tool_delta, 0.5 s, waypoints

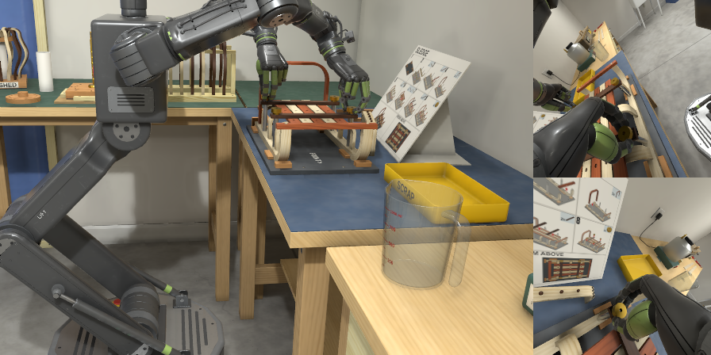R 232 290 1427, 0 100 0, 72 0 -70, 20, tips 14 30 124, 24 65 125, 6 65 125, -10 42 56, -22 42 51. L 9 289 1559, 0 100 0, -29 0 96, 20, tips 16 -29 124, 24 -64 126, 6 -63 125, -10 -42 56, -22 -42 51. Base. Camera 1264, 1 33 95, 100 -4 0

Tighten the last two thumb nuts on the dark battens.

R502500501500500570485t502511497i499494498m500494498r500500501l501499501 L499500500501501571485t498488497i498509497m501506497r500500500l500500499 B500500500
